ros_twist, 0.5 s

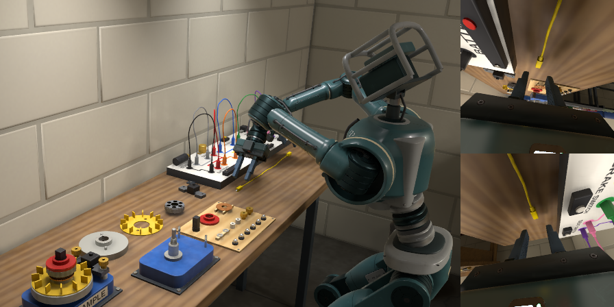R 470 -341 877, -2 -63 -78, 100 -3 0, 36. L 465 70 871, 0 65 -76, -100 -1 0, 35. Base. Camera -257 1491 1523, 45 -83 -34, -87 -49 6

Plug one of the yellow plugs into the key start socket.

right_twist: {linear: {x: -0.001, y: 0.000, z: -0.046}, angular: {x: -0.02, y: 0.00, z: 0.08}}
right_gripper: {position: 0.021}
left_twist: {linear: {x: 0.003, y: 0.002, z: -0.045}, angular: {x: 0.00, y: 0.00, z: 0.02}}
left_gripper: {position: 0.021}
cmd_vel: {linear: {x: 0.000, y: 0.000}, angular: {z: 0.000}}
